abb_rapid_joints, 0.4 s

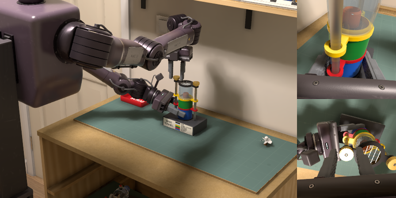R joints 67 -12 7 27 -70 -102 -124, 655 -56 216, 0 0 -100, 37 -93 0, 34. L joints 60 5 -111 33 17 33 -101, 657 -100 79, 34 -89 -31, -93 -36 0, 54. Torso joints 867. Base. Camera -756 -1175 910, 68 61 -40, 67 -74 0
T_ROB_R: MoveAbsJ [67.0,-11.6,7.1,27.4,-70.1,-101.8,-124.0], vmax, fine, tool0;
T_ROB_R: g_MoveTo 33.6;
T_ROB_L: MoveAbsJ [59.7,5.1,-111.3,33.5,17.1,33.0,-100.9], vmax, fine, tool0;
T_ROB_L: g_MoveTo 54.4;
Set_torso [866.5];
Set_base [0.0,0.0,0.0];

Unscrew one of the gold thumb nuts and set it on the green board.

T_ROB_R: MoveAbsJ [59.0,-14.5,7.8,41.9,-53.6,-107.5,-91.0], vmax, fine, tool0;
T_ROB_L: MoveAbsJ [59.8,5.2,-111.4,33.9,17.1,32.9,-100.8], vmax, fine, tool0;
T_ROB_L: g_MoveTo 44.6;
Set_torso [865.5];
Set_base [0.0,-0.1,0.0];
